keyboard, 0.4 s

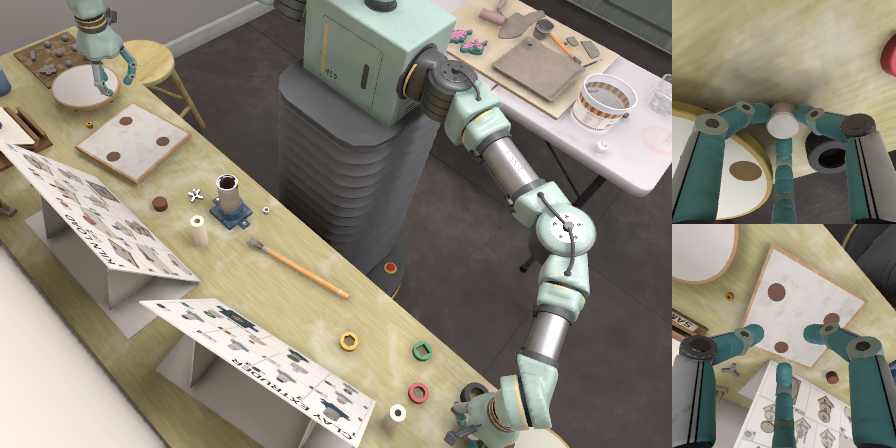R -451 812 916, 0 100 0, 83 0 -56, 45, tips 0 -31 147, 26 15 147, -26 15 147. L 365 966 183, 0 100 0, -79 0 62, 30, tips 0 22 147, 20 -12 146, -20 -12 146. Base. Camera 989, 8 83 56, 99 -10 0

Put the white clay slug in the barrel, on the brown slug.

L> a12 r40 w11 x16 middle 0 -1 0
